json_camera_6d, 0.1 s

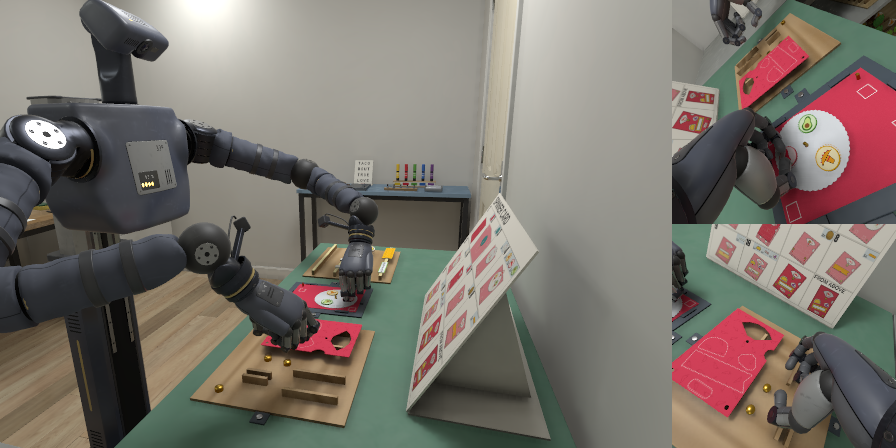R -88 196 672, -3 82 57, 99 10 -9, 17, tips 17 25 106, 17 70 107, 7 44 75, -10 40 66, -21 39 60. L 33 182 948, 2 97 24, 25 -24 94, 1, tips 18 -35 105, 18 -59 107, 7 -44 68, -10 -41 60, -21 -40 55. Camera 412, -2 -97 -24
{"right": {"position": [-0.088, 0.196, 0.672], "rotation": [0.130, -0.562, 0.817, 0.991, 0.103, -0.087], "gripper": 0.017, "thumb": [0.017, 0.025, 0.106], "index": [0.017, 0.070, 0.107], "middle": [0.007, 0.044, 0.075], "ring": [-0.010, 0.040, 0.066], "little": [-0.021, 0.039, 0.060]}, "left": {"position": [0.033, 0.182, 0.948], "rotation": [-0.968, -0.045, 0.247, 0.251, -0.238, 0.938], "gripper": 0.001, "thumb": [0.018, -0.035, 0.105], "index": [0.018, -0.059, 0.107], "middle": [0.007, -0.044, 0.068], "ring": [-0.010, -0.041, 0.060], "little": [-0.021, -0.040, 0.055]}}

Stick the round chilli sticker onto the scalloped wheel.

{"right": {"position": [-0.088, 0.196, 0.672], "rotation": [0.130, -0.562, 0.817, 0.991, 0.102, -0.087], "gripper": 0.017, "thumb": [0.018, 0.024, 0.106], "index": [0.017, 0.069, 0.107], "middle": [0.007, 0.044, 0.075], "ring": [-0.010, 0.040, 0.066], "little": [-0.021, 0.039, 0.060]}, "left": {"position": [0.031, 0.163, 0.948], "rotation": [-0.968, -0.044, 0.247, 0.251, -0.238, 0.938], "gripper": 0.003, "thumb": [0.018, -0.035, 0.106], "index": [0.018, -0.061, 0.107], "middle": [0.007, -0.044, 0.071], "ring": [-0.010, -0.041, 0.061], "little": [-0.021, -0.040, 0.057]}}
